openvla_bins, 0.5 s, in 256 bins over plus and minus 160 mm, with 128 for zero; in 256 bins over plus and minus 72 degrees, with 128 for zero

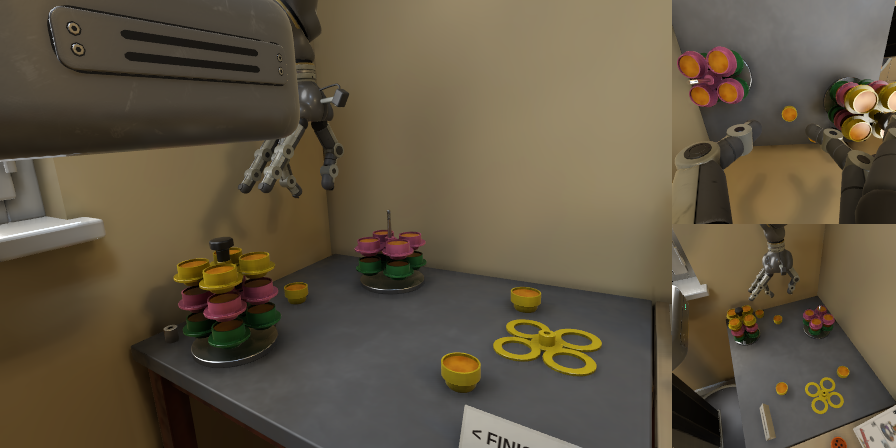R -45 -78 740, 11 97 20, -69 22 -69, 56, tips 0 -41 176, 30 125 157, 0 39 178, -30 123 158. Camera 324, -8 -97 -22

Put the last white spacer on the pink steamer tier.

61 154 65 127 93 122 96 128 128 128 128 128 128 128 128 128 128 128 128
